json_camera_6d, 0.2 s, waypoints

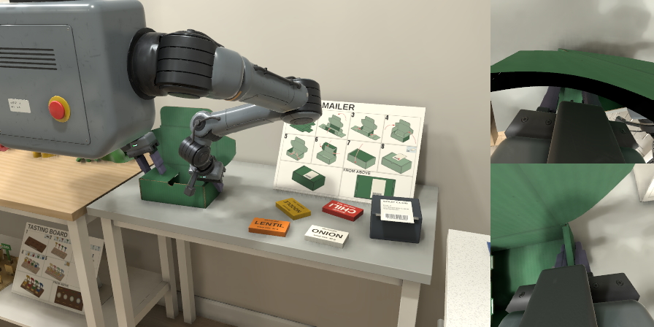R -90 70 1416, 23 50 84, 94 10 -32, 14. L -286 25 1444, 39 86 33, 86 -22 -45, 43. Base. Camera 616, -3 -93 -37
{"right": {"position": [-0.090, 0.070, 1.416], "rotation": [0.242, -0.862, 0.446, 0.942, 0.099, -0.321], "gripper": 0.014}, "left": {"position": [-0.286, 0.025, 1.444], "rotation": [0.316, -0.461, 0.829, 0.863, -0.223, -0.454], "gripper": 0.043}, "base": [0.000, 0.000, 0.000]}

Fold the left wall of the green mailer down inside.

{"right": {"position": [-0.092, 0.075, 1.416], "rotation": [0.237, -0.870, 0.432, 0.943, 0.098, -0.318], "gripper": 0.013}, "left": {"position": [-0.280, 0.038, 1.458], "rotation": [0.292, -0.639, 0.711, 0.907, -0.050, -0.418], "gripper": 0.043}, "base": [0.000, 0.000, -0.001]}
